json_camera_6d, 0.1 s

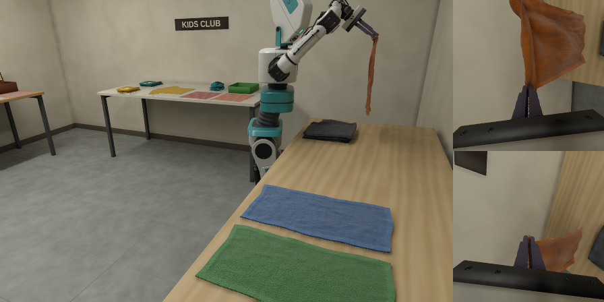R 773 -599 1646, 76 64 -6, -53 69 49, 5. L 854 -678 1841, 76 64 -6, -54 68 50, 4. Base. Camera 1436, -3 -93 -36
{"right": {"position": [0.773, -0.599, 1.646], "rotation": [-0.360, 0.345, -0.867, -0.535, 0.685, 0.495], "gripper": 0.005}, "left": {"position": [0.854, -0.678, 1.841], "rotation": [-0.358, 0.348, -0.867, -0.536, 0.684, 0.496], "gripper": 0.004}, "base": [0.000, 0.000, 0.000]}

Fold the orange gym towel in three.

{"right": {"position": [0.761, -0.593, 1.632], "rotation": [-0.319, 0.349, -0.881, -0.557, 0.683, 0.473], "gripper": 0.000}, "left": {"position": [0.833, -0.672, 1.830], "rotation": [-0.317, 0.352, -0.881, -0.558, 0.682, 0.473], "gripper": 0.000}, "base": [0.000, 0.000, 0.000]}
